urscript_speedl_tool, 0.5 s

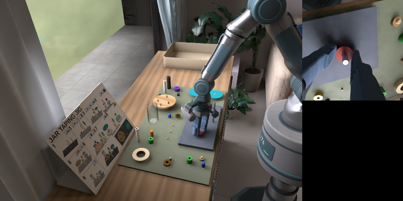R 152 813 885, -13 98 -12, -73 -18 -66, 38. Base. Camera 856, -4 57 82, 100 8 0

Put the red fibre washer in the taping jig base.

speedl(in_tool([0.000, 0.001, 0.000, 0.00, 0.00, 0.00]), a=5)
rq_move(118)
set_base([0.000, 0.000, 0.000])
